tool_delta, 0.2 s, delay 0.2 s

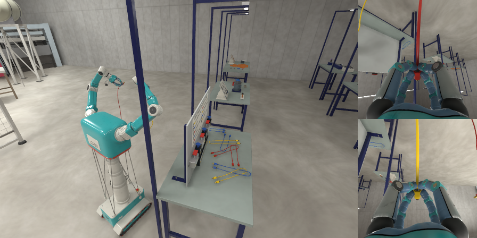R -311 545 1523, 11 72 68, -62 -49 61, 13, tips 0 -9 121, 9 0 121, 0 17 123, -17 0 123. L -613 549 1759, 62 73 28, -76 48 44, 13, tips 0 9 121, 9 0 121, 0 -17 123, -17 0 123. Base. Camera 1230, -1 48 88, 100 2 0

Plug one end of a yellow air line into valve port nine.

R501500499500500500487t500519487i473500479m500469478r531500478 L501500499500500500487t500482488i473500479m500531479r531500479 B397486588
